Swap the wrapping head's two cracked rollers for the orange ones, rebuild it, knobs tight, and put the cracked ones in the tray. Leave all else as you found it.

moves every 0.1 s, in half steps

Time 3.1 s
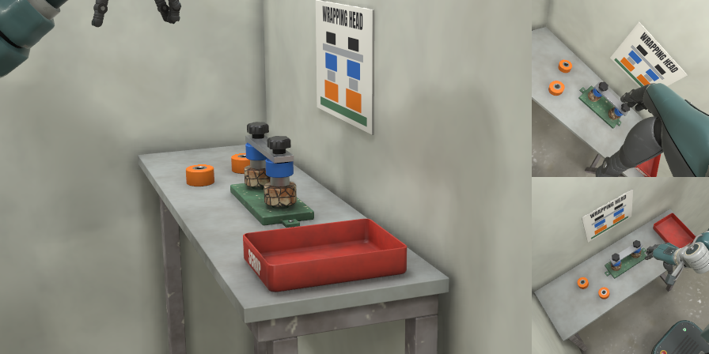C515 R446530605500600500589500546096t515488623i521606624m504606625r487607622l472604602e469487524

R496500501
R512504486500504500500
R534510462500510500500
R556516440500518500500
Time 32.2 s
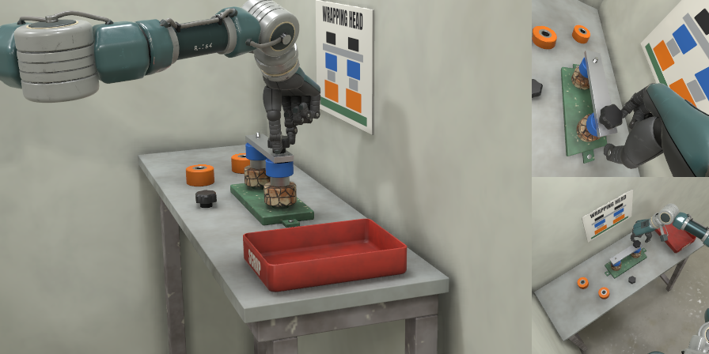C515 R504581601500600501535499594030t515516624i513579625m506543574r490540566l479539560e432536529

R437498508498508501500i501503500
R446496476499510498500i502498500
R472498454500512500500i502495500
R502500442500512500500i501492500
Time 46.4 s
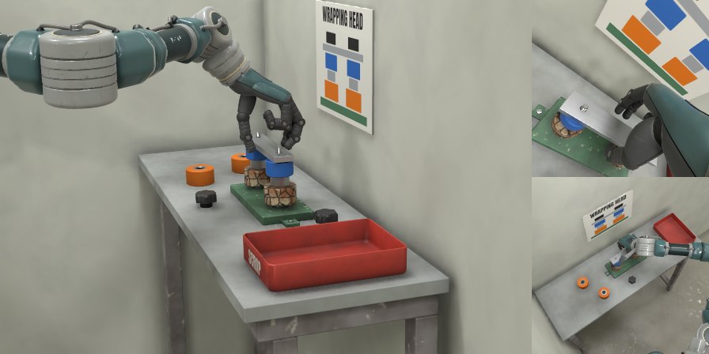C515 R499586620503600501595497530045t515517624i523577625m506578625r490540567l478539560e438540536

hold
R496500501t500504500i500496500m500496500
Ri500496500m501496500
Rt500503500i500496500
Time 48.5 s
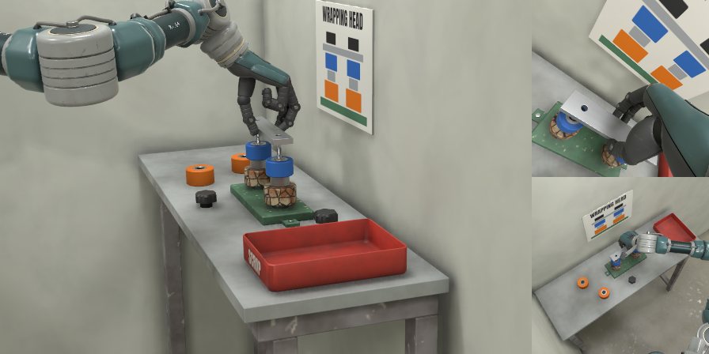C515 R498578619503600501595497530029t515524624i524568625m506568625r490541557l478541553e437539535

R453500433
R448534424
R449562426r499502499
R452574431
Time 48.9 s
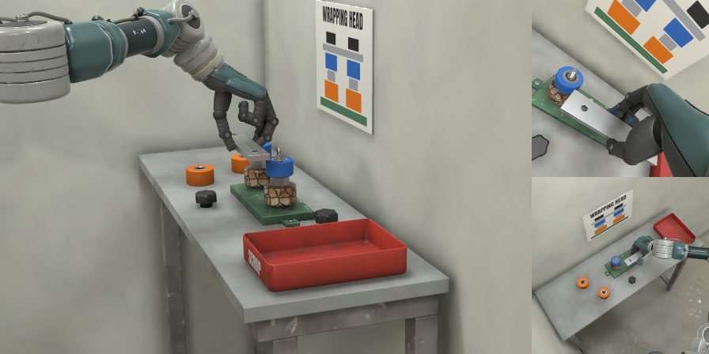C515 R488584603503600501595497530029t515524624i524568625m506568625r490542556l478542551e423535522

R457582438
R460588443e452488469
R469588456
R481578473
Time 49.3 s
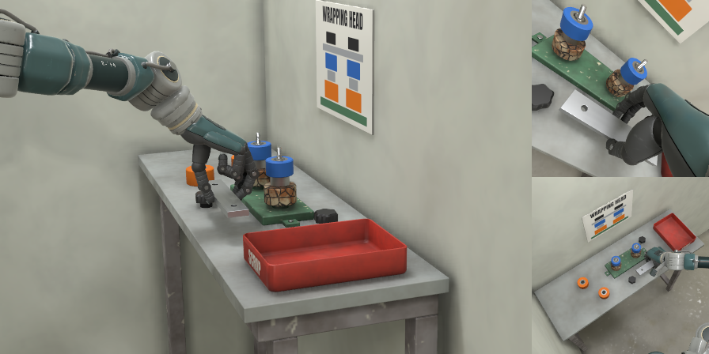C515 R480602592503600501595497530029t515524624i524568625m506568625r490543555l478542551e413532515

R487558487t501510498i499495499m500496499
R494530496t501500500i500499500m500499500
R497508499t500499500i500501500m500501500
R498500501t500499500i500502500m500502500
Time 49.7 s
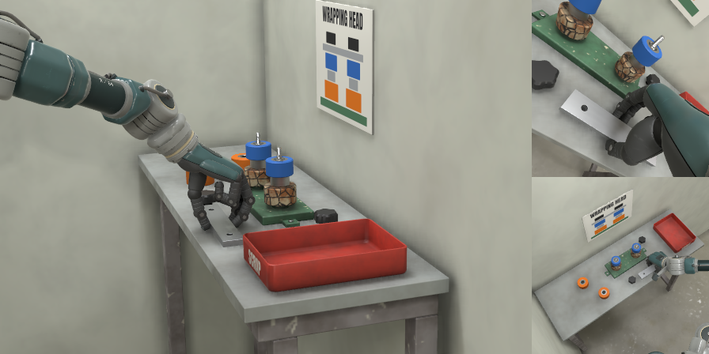C515 R479610590503600501595497530031t516523625i524569625m506569625r490543555l478542551e414532515

Rt500498500i500502500m500502500
Rt500497500i500503500m500503500
Rt500492500i500506500m500507500r500498504l500499503
Rt500492500i500506500
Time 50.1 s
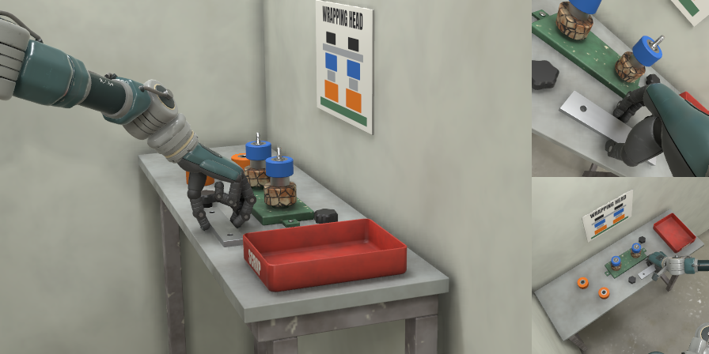C515 R479610590503600501595497530037t515521624i524573625m506573625r490543556l478541551e414532515

R498492501t499494500i500502500m500502500r501497505
R498466501500496500500t499491500i500505500m500505500r500499505l501498503
R499436503500490500500i500507500m500507500l501498503
R504414505500482500500t500496500r500500504l501499503
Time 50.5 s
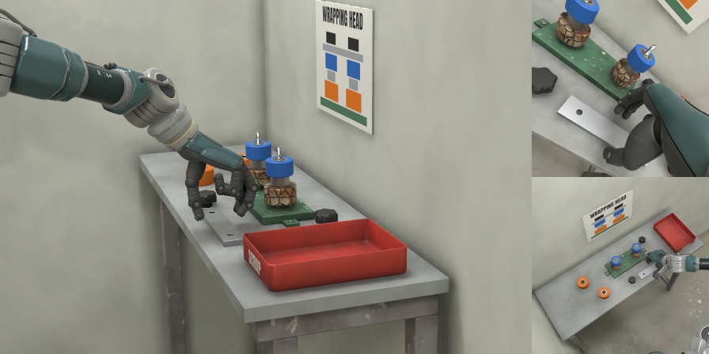C515 R479604590502600501594497533054t515511624i524580626m506580626r490540563l478539556e411531514

R512404511500476500500r500500502l501499502
R522402516498474501500r500500502l500500502e499506498
R533410525499472503500l500500502
R547422535499472503500r500500501
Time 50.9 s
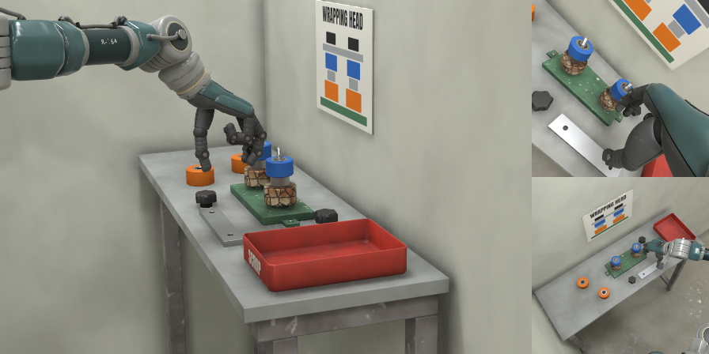C515 R484584593502600501586498550058t515510624i524583625m506583625r490540565l478539558e412532514

R560442541499472503500r500500501
R572472548500472500500
R572504548500472500500
R554542537498474501500
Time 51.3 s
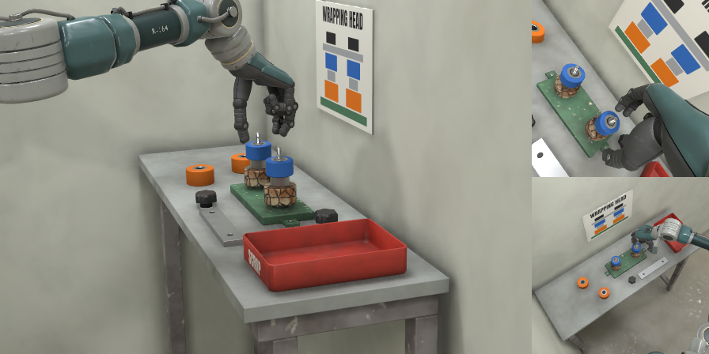C515 R498577602500600501574499567058t515510624i524583625m506583625r490540566l478539559e426536524

R533562525498478501500t500504500i500496500m500496500
R514562510t500505500i500495500m500495500
R501548502t500505500i500495500m500495500
R496526499501500497500t500504500i500495500m500495500
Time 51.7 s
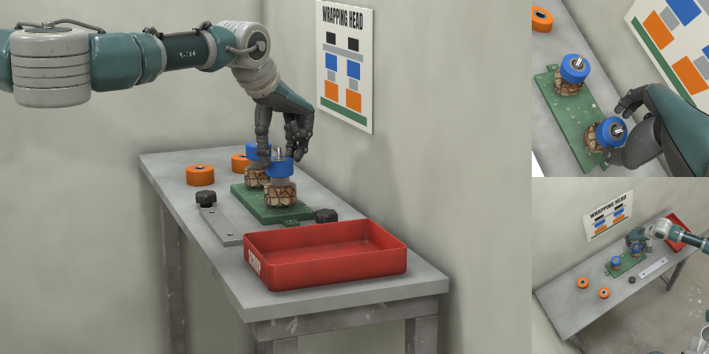C515 R503590605499600500567501574050t515514624i524579625m506579625r490540566l478539559e430538528

Rt500504500i500495500m500495500
Rt500504500i500495500m500495500
Rt500499500i500495500m500495500
R498498501i500495500m500495500
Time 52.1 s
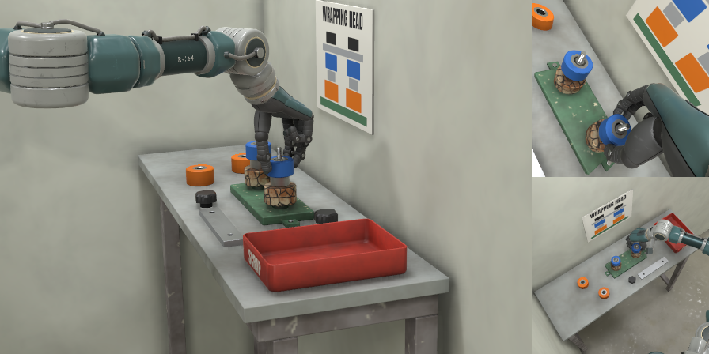C515 R503591605500600500567500574042t515515624i524573626m506573626r490540566l478539559e430538528

Rt500502500i500499500m500499500
Rt501511499i499498499m500498499r500500498l500501499
Rt501519497i499495499m500496498r500500497l501501497
R496490501t501519496i499492498m500493497
R498462501t501519496i499490498m500491497r500500497l501501497
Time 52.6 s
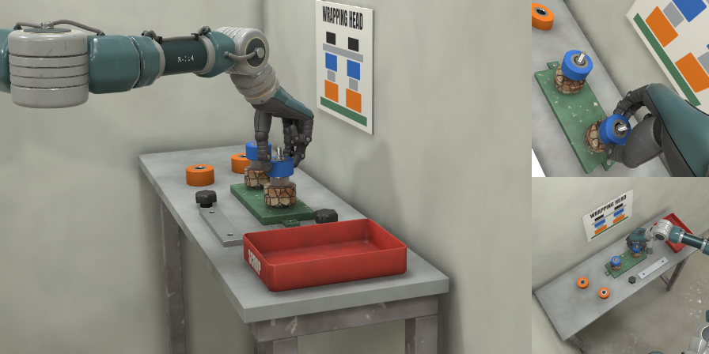C515 R503590605500600500567500574039t515518624i524572625m506573625r490540564l479540557e430538528

R497434499r500500497
R497414490l500500498
R499420477r500500497l500500498
R500456454
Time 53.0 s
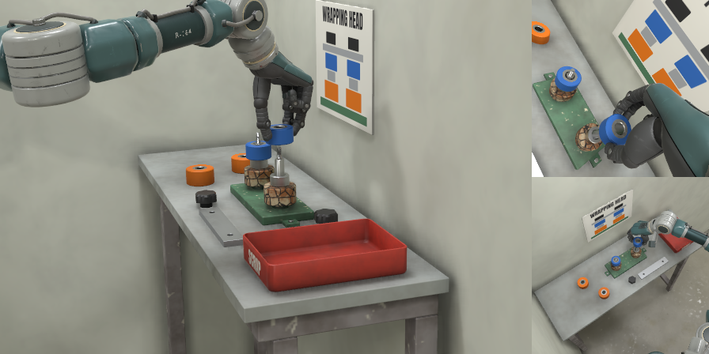C515 R503575603500600500567500574039t515518624i524572625m507572625r490540560l479540554e429537527

R500502437r500501497l500501498
R500544430
R502570434
R501580439r500501498l500501498
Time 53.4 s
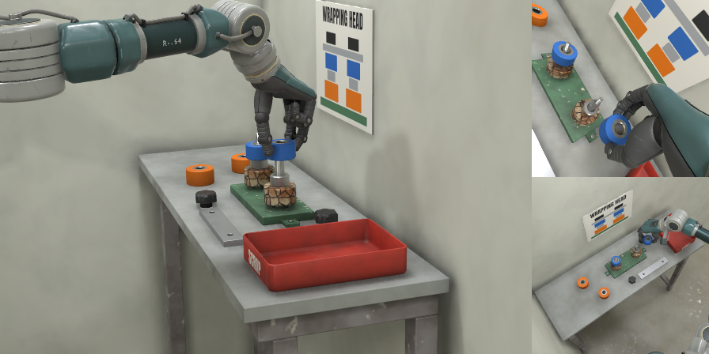C515 R504582589500600500567500574039t515518624i524572625m507572625r490541558l478541552e423535521

R500584443
R499586446
R499584452r499501499
R499572465
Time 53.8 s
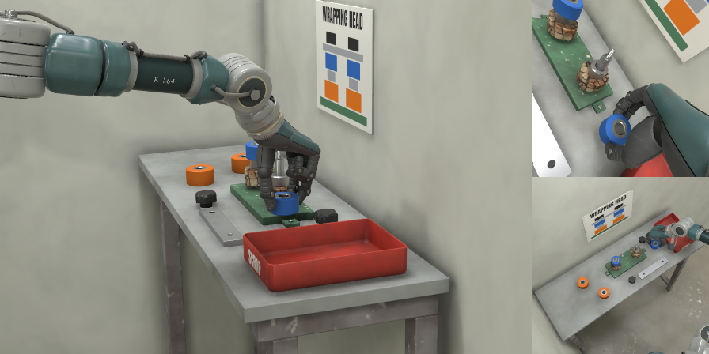C515 R505601577500600501567500574039t515518624i524572625m507572625r490542556l478542551e420534519

R497554478t501512498i499494499m500494499r500501500
R497530490t500503500i500499500m500499500r501500500
R497512499t500499500i500501500m500501500
Rt500499500i500501500m500501500r500499500
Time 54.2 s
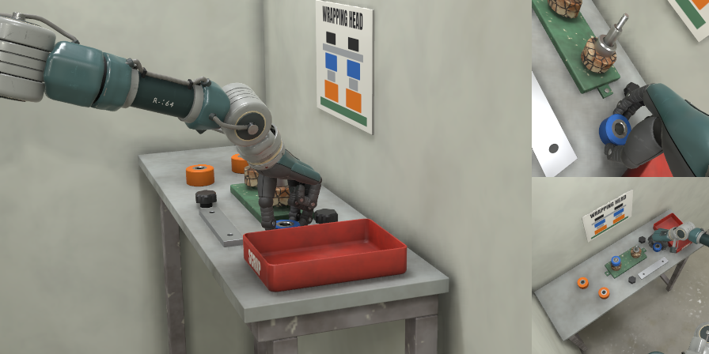C515 R505609574500600501567499574041t515517624i524573626m507573625r491542556l478542550e421534520

R496500501t500498500i500502500m500502500
Rt500498500i500503500m500503500
Rt500493500i500508500m500508500r500499502l500499501
Rt500494500i500508500m500508500r500499504l500499503
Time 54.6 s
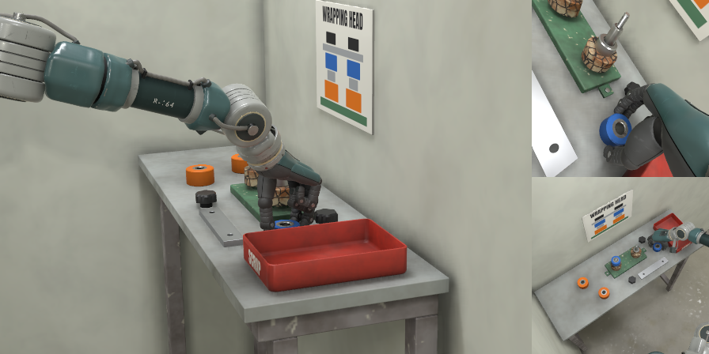C515 R505609574500600500567500574052t515512624i524579626m507579625r490541557l478541551e421534520

R496492501t500496500l501498506
R496464501r500499506l500499504
R497434505t500505500i500497500m500496500r500500507l501499506
R497408516t500507500i500495500m500495500e493502492
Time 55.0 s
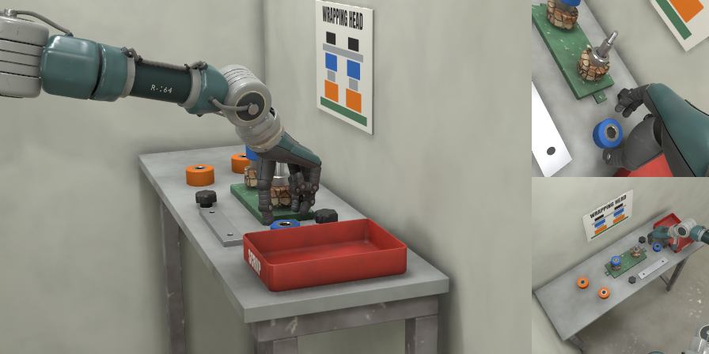C515 R505600575500600500567500574054t515512624i524581626m507581625r491540565l479539558e419533519

R495398531t500506500i500495500m500495500
R497400547t500502500i500499500m500499500
R495408561t501507499i499496499m500496499r500500499l500500499
R493420576t500501500i500499500m500499500r499500500l500499500
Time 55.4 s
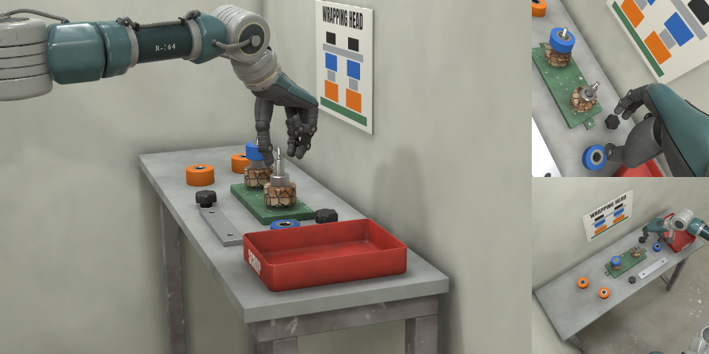C515 R504580586500600500567500574042t515519624i524576625m507576625r490540566l479539559e421534520

R493440587t500507499i500495499m500496499r500500499l500500499
R493484589t500498500i500501500m500501500r500500501l500500501
R495530580i500501500
R495570554
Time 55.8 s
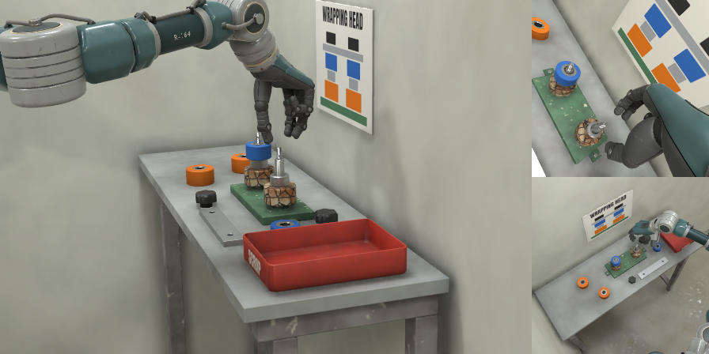C515 R504580603500600500567500574043t515519624i524576625m507576625r490540566l479539560e429537526

R495590529t500502500i500498500m500498500
R495584510t500504500i500496500m500496500
R495564504i500496500m500496500r500500499
R496534501t500503500i500496500m500496500
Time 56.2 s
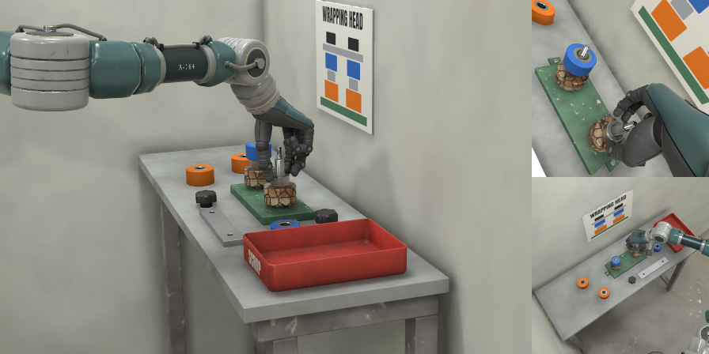C515 R503596605500600500567500574036t515522624i524573625m507573625r490540566l479539560e430539528

Rt500503500i500496500m500496500
Ri500496500m500496500
R497498499t500498500i500496500m500496500
Ri500496500m500496500
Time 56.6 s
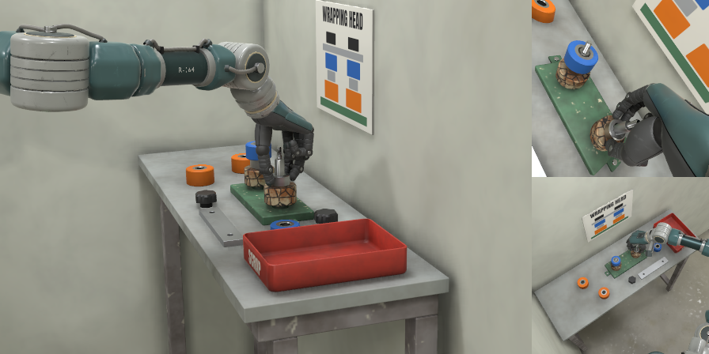C515 R503596605500600500567500574030t515522624i524568625m507568625r490540566l479539560e430540528

Ri500496500m500496500
R496498501i500496500m500496500
Ri500496500m500496500
Rt500502500i499500500m499500500
Rt500507499i499498499m499498499r500500499l500500499
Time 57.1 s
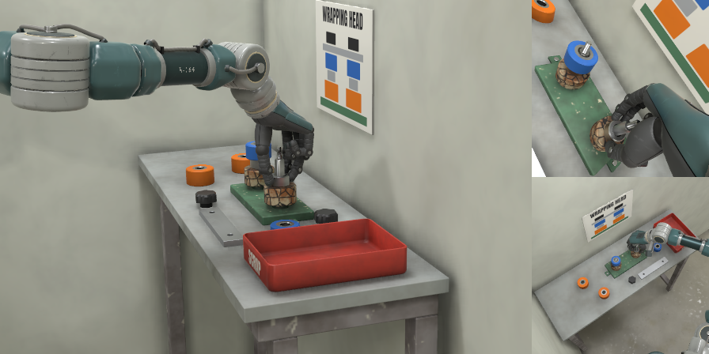C515 R503596605500600501567500574029t515521624i524564625m506565625r490540566l479539560e430540528

Rt501513498i499495498m500495498r500500497l501500497
Rt501517497i499492498m500493497
Rt501515497m500492497r500500497l501501497
Rt501516497i499491498m499491497r500500497l501500497
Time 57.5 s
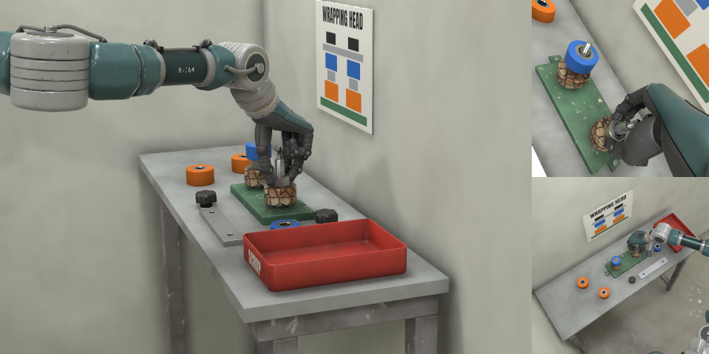C515 R503596605500600500567500574025t515524624i523564625m506565625r490540563l479539557e430540528

hold
R498480501m500491497r500500497l500500498
R498452501t501516496r500500497l500500498
R497424499500504500500
